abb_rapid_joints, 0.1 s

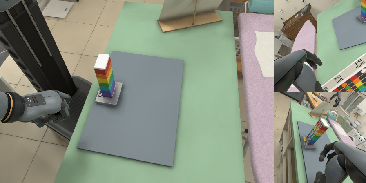R joints 82 103 -113 109 -36 38 97, 461 -298 155, 1 0 -100, 41 91 0, 14, tips 18 25 108, 26 68 109, 6 44 75, -13 40 67. L joints 43 66 -19 83 85 -87 -29, 613 411 253, -13 14 -98, -70 69 19, 73, tips 17 -2 123, 28 -92 125, 6 -92 125, -13 -40 67. Torso joints 727. Base. Camera 800 -403 674, -30 46 -83, 86 52 -2
T_ROB_R: MoveAbsJ [82.5,102.5,-113.1,108.5,-35.7,38.3,97.0], vmax, fine, tool0;
T_ROB_R: g_MoveTo 14.4;
T_ROB_R: Set_thumb [17.5,24.8,107.5];
T_ROB_R: Set_index [25.9,67.8,108.7];
T_ROB_R: Set_middle [5.6,43.6,75.0];
T_ROB_R: Set_ring [-13.1,40.3,66.8];
T_ROB_L: MoveAbsJ [42.7,66.4,-19.0,82.6,85.5,-87.3,-29.0], vmax, fine, tool0;
T_ROB_L: g_MoveTo 73.3;
T_ROB_L: Set_thumb [16.9,-1.9,123.4];
T_ROB_L: Set_index [27.7,-91.6,124.9];
T_ROB_L: Set_middle [5.6,-91.7,124.8];
T_ROB_L: Set_ring [-13.1,-40.3,66.7];
Set_torso [726.8];
Set_base [0.0,0.0,0.0];

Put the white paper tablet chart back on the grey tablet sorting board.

T_ROB_R: g_MoveTo 15.0;
T_ROB_R: Set_thumb [16.8,24.0,107.9];
T_ROB_R: Set_index [25.6,67.9,108.7];
T_ROB_R: Set_middle [5.6,43.6,75.1];
T_ROB_R: Set_ring [-13.1,40.3,66.9];
T_ROB_L: MoveAbsJ [42.4,66.5,-18.8,82.9,85.6,-87.3,-28.9], vmax, fine, tool0;
T_ROB_L: g_MoveTo 68.7;
T_ROB_L: Set_thumb [16.9,-5.9,123.4];
T_ROB_L: Set_index [27.7,-89.6,124.9];
T_ROB_L: Set_middle [5.6,-88.7,124.8];
T_ROB_L: Set_ring [-13.2,-39.9,66.4];
Set_base [0.1,0.0,0.0];
